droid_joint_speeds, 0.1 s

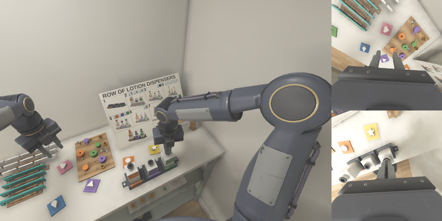R joints -13 27 14 108 -29 58 45, 401 -84 136, 0 0 -100, 0 -100 0, 6. L joints 8 16 -4 94 -20 66 47, 441 351 182, 0 0 -100, 78 -62 0, 35. Torso joints 529. Base. Camera 54 -13 697, 71 -13 -69, -17 -98 0

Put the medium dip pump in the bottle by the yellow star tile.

[0.00, 0.03, -0.02, 0.02, -0.02, -0.05, 0.02, 1.00, 0.00, 0.00, 0.00, 0.00, 0.00, 0.00, 0.00, 0.68, 0.000, 0.000, 0.000, 0.00]
